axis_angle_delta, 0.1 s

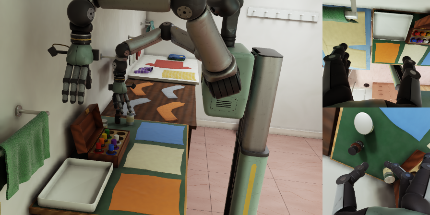R 552 -298 120, 0 2 -100, -59 81 1, 37, tips 0 -28 145, 23 103 129, 0 27 147, -23 102 129. L 521 424 423, 0 0 -100, 0 -100 0, 126, tips 0 76 145, 23 -74 147, 0 -74 147, -23 -74 147. Base. Camera 208 1389 733, 6 -94 -33, -99 -9 8

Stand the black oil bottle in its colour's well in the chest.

right position: 0.7 -3.8 0.0; rotation: -0.23 -0.21 -0.95 1.6; gripper: 3.6; thumb: 0.0 0.0 0.0; index: 0.0 0.0 0.0; middle: 0.0 0.0 0.0; ring: 0.0 -0.1 0.1
left position: 0.0 0.0 0.0; rotation: 0.64 -0.75 0.18 0.1
base: 0.0 0.0 0.0
